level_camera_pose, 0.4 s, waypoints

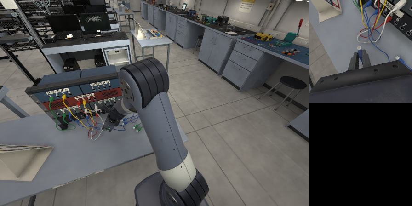R -297 606 401, -61 79 4, 7 0 100, 13. Base. Head -20 45. Camera 753, 0 71 71, 100 0 0
R426652350439579504507500600013 B500500500 E500500

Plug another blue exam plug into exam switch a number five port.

R403637359451583528548499588000
